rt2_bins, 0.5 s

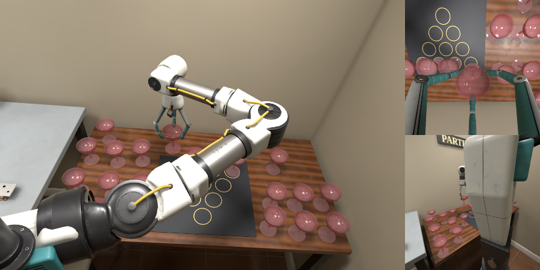R 489 -403 982, 1 0 -100, 77 64 1, 73, tips 0 -42 199, 38 22 200, -37 21 199. Base. Camera -257 -219 1733, 66 -28 -70, -32 -94 7

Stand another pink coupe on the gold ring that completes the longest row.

0 126 127 128 128 128 128 171 128 128 128 128 128 128 128 128 128 128 128 128
